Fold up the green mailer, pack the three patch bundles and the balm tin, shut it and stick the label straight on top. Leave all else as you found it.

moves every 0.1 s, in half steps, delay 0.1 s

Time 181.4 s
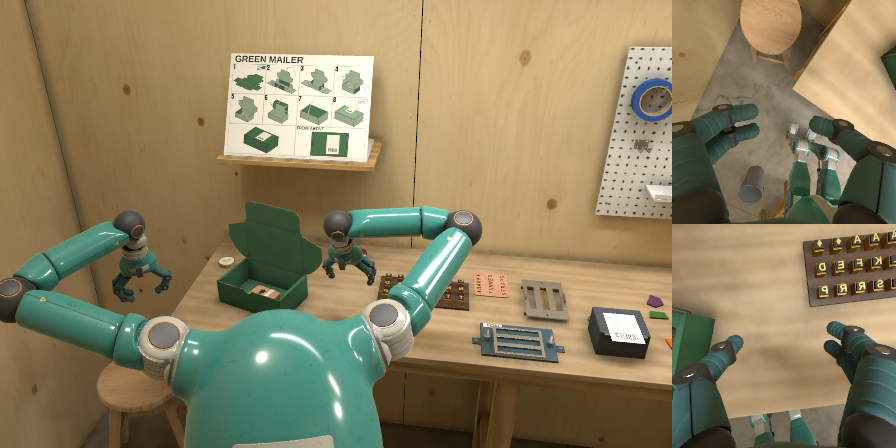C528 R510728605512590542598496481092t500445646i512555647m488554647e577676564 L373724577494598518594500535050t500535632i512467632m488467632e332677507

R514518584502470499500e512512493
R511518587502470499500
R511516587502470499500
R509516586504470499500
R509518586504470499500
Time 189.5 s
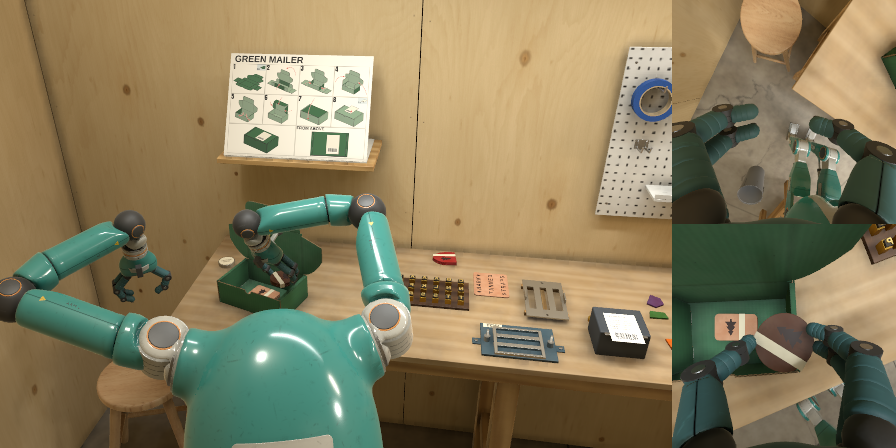C528 R454728608530588536585493448058t500461645i512532647m488539647e509671582 L372724577493598518594500535050t500535632i512467632m488467632e332677507

R444544567
R468570551
R486584531
R495580515
R500554506
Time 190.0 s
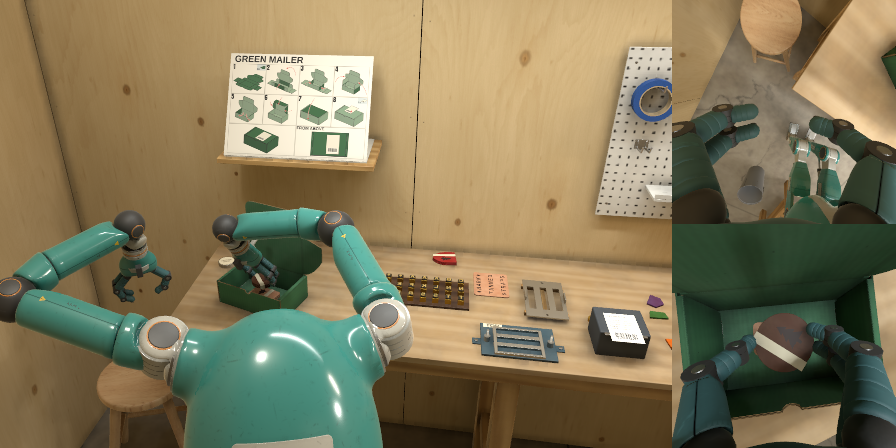C528 R443746621530588536584493447058t500461645i512532647m488539647e497684583 L372724577494598518594500535050t500535632i512467632m488467632e332677507

R501528502
R502512501
hold
hold
R500498500
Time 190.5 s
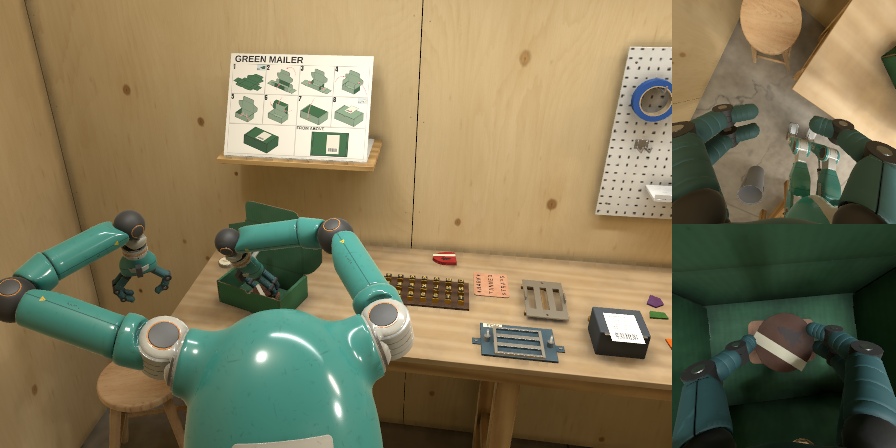C528 R443750621530588536585493447058t500461645i512532647m488539647e498686583 L372724577494598518594500535050t500535632i512467632m488467632e332677507

hold
hold
R500498500
hold
R500498500i500491497
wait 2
Rt500507499i500495499m500493499
Rt500501500i500500501m500500501
Rt500499500i500501500m500502500
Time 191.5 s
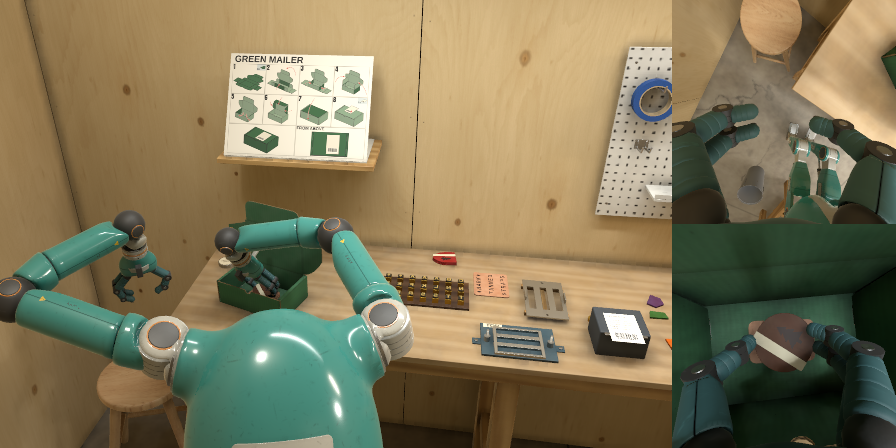C528 R443750621530588536585493447059t500460645i512532646m488540647e498686583 L372724577494598518594500535050t500535632i512467632m488467632e332677507

Rt500497500i500503500m500502500
Rt500496500i500504500m500503500
Rt500492500i500512500m500507500
Rt500485500i500520500m500515500
Rt500488500i500518500m500511500
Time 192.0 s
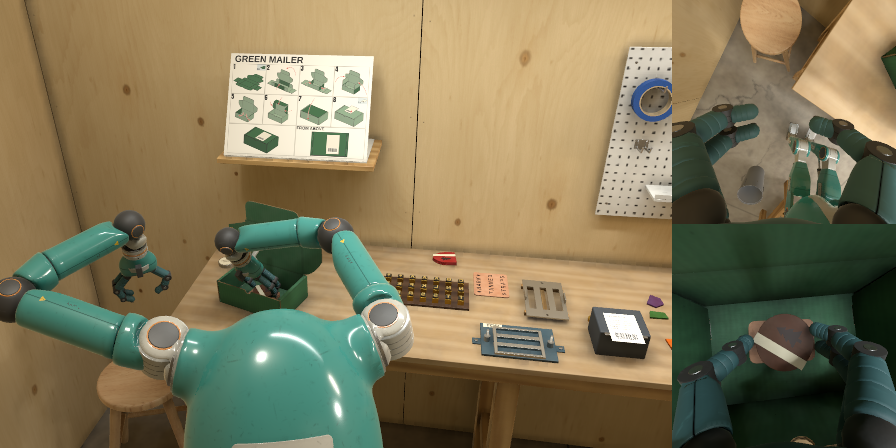C528 R443750621530588536585493447073t500454646i512541647m488546647e498686583 L372724577494598518594500535050t500535632i512467632m488467632e332677507

hold
hold
hold
hold
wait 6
R500494500
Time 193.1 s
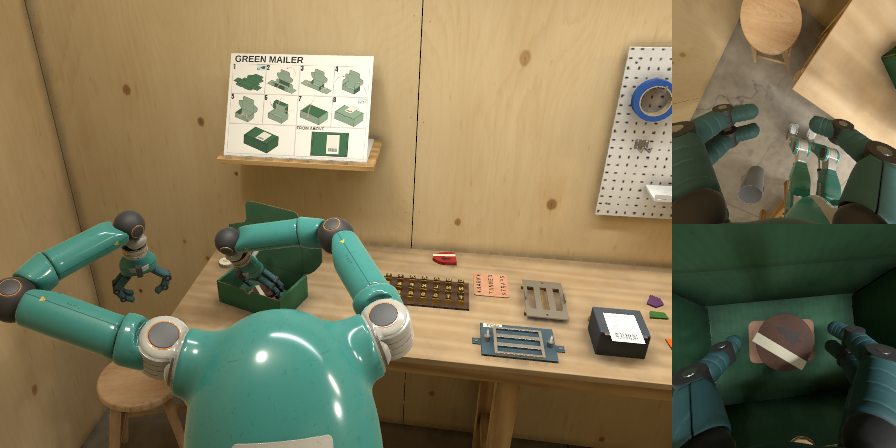C528 R443750621530588536585493447094t500444646i512555646m488555647e498686583 L372724577494598518594500535050t500535632i512467632m488467632e332677507

R500486500
R499466496
R497440489
R502424471
R515420452
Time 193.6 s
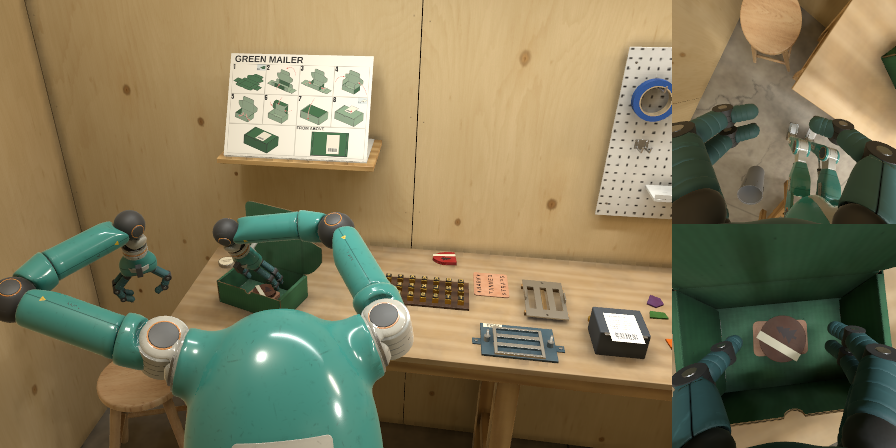C528 R443736617530588537585494447094t500444646i512555646m488555647e499679582 L372724577494598518594500535050t500535632i512467632m488467632e332677507

R540436439e547444496
R567462432e571438494
R589482433e587446495
R601492437e595462496
R606498440e600476495
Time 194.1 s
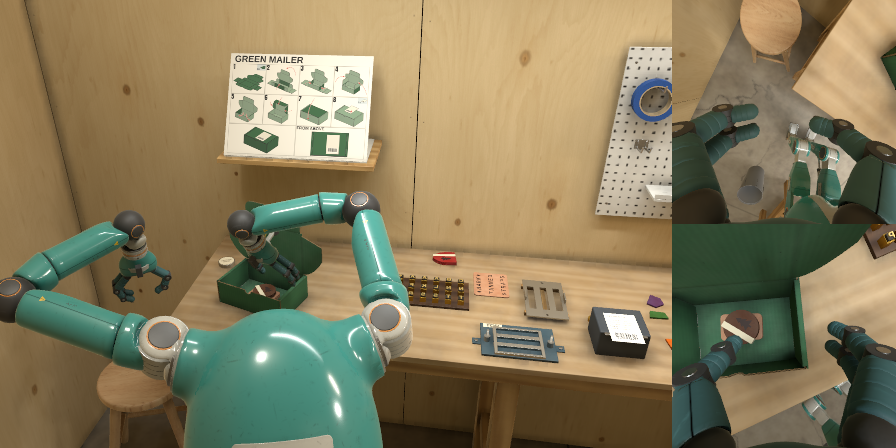C528 R464727600529588537585494447094t500444646i512555646m488555647e519664581 L372724577494598518594500535050t500535632i512467632m488467632e332677507

R607500443e601484491
R612500455498498499500e607490485
R616500475498496499500e618498477
R618502496498492499500e627508468
R617502515498490499500
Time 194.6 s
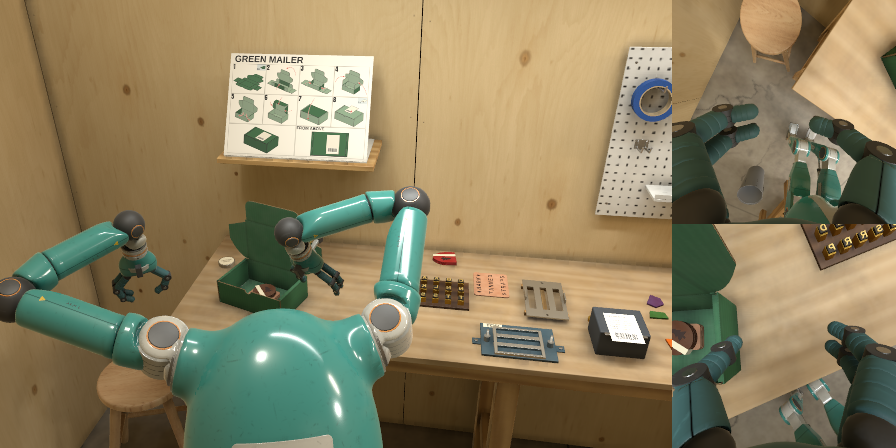C528 R492727592527588538587494451094t500444646i512555646m488555647e550663575 L372724577494598518594499535050t500535632i512467632m488467632e332677507

R610502536498488499500
R602502556498488499500
R598504570498488499500
R594504577498486499500
R593504580501486498500
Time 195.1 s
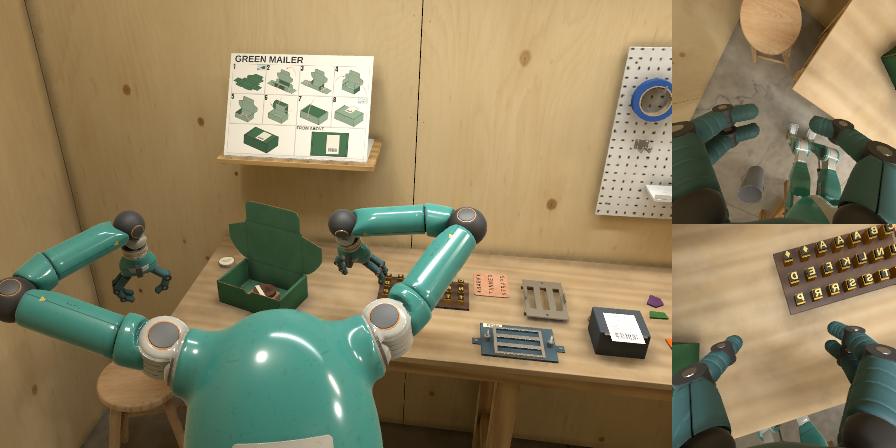C528 R520728608522589539592494462094t500444646i512555646m488555647e578672561 L372724577494598518594500535050t500535632i512467632m488467632e332677507

R590504582501486498500
R590504582500486500500
R591502580500486500500
R593502580500486500500
R591504580500486500500
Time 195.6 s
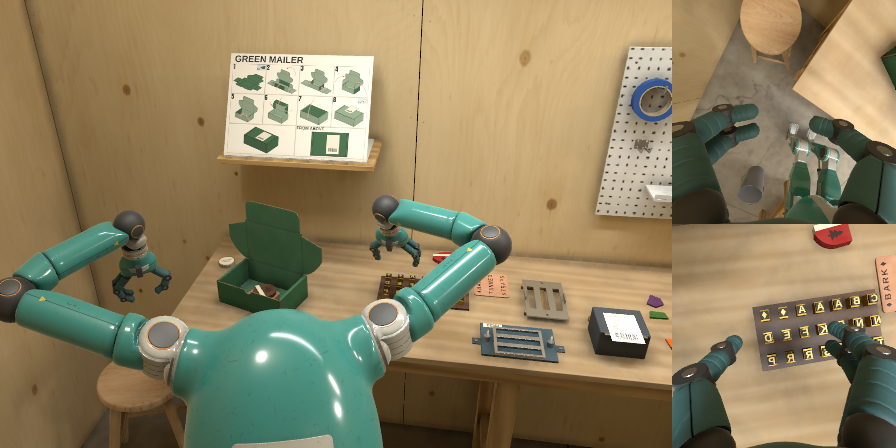C528 R545729630517590541596494474094t500444646i512555646m488555647e588677552 L372724577494598518594500535050t500535632i512467632m488467632e332677507

R590504582500486500500e503504497
R590502582502486501500
R590502582502486501500
R591504580500486500500
R583508578501486498500
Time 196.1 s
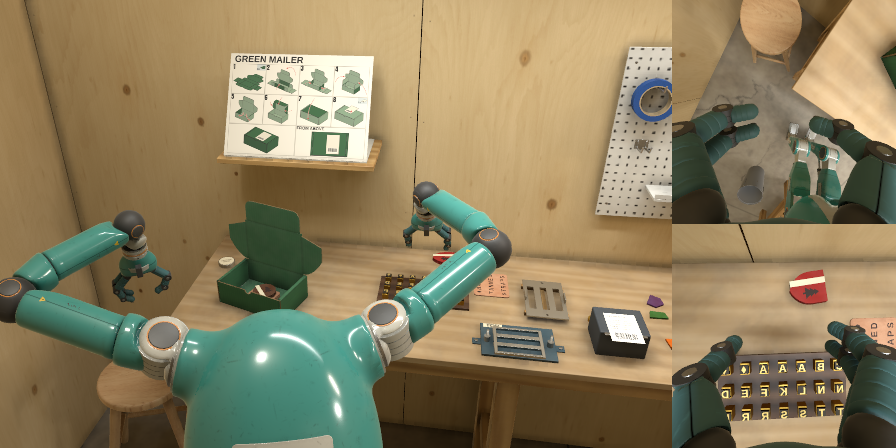C528 R571730652511590542599495486094t500444646i512555646m488555647e586680556 L372724577494598518594500535050t500535632i512467632m488467632e332677507

R568516571501488498500
R550532561500492500500
R527548548
R511558539502498499500
R505560533
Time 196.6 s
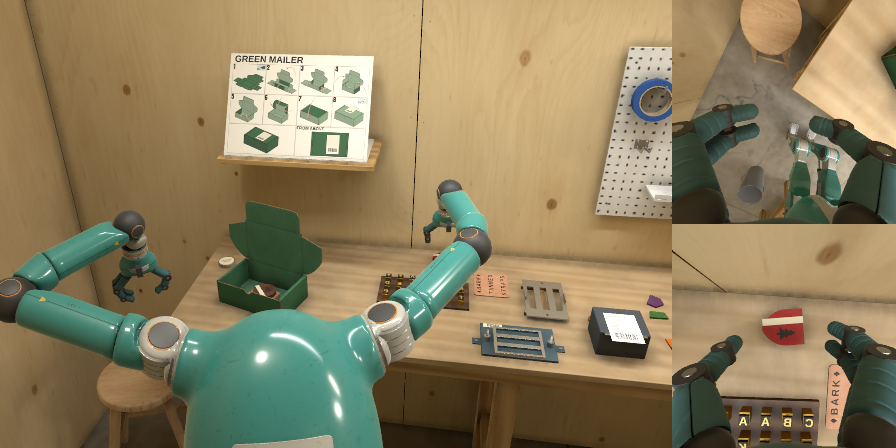C528 R583740668508590543600494493094t500444646i512555646m488555647e578687567 L372724577494598518594500535050t500535632i512467632m488467632e332677507

R503550526
R501534517500500500500
R501518509
R501508502
hold
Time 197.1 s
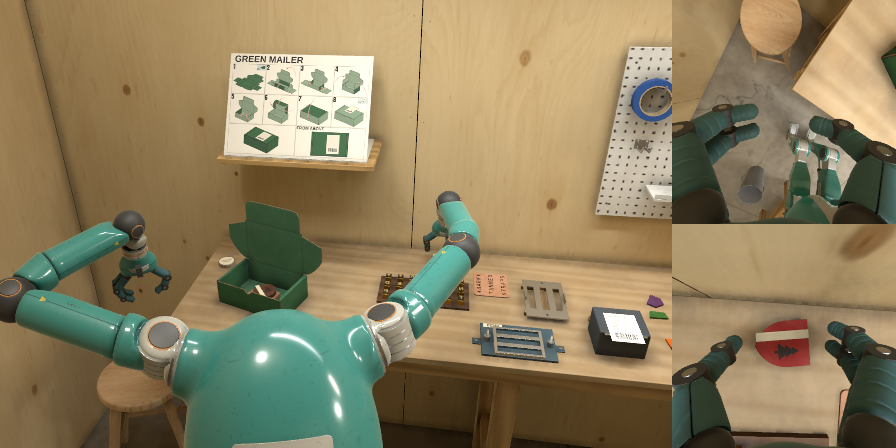C528 R584748672508590543600494493094t500444646i512555646m488555647e574692571 L372724577494598518594500535050t500535632i512467632m488467632e332677507

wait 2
Rt500504500i500499500
R499504502t500508500i500495500m500497500
R499508502t500503500i500499500m500500499
R498510499t500505500i500496500m500496500
R500510500t500497500i500499500m500499500
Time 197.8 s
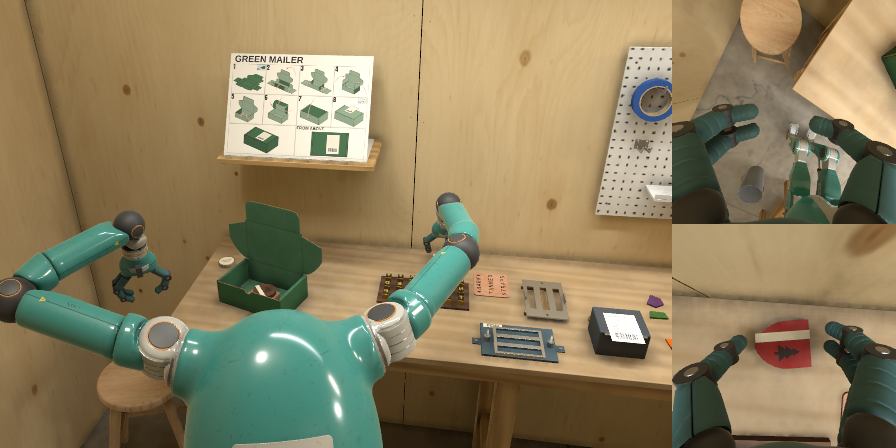C528 R583750672508590543600494493085t500450646i512552646m488553647e574693572 L372724577494598518594500535050t500535632i512467632m488467632e332677507

R500510500t500501500i500496500m500497500
R500510500t500497500i500501500m500500499
R500510500m500501500
R500510500m500501500
R500512500
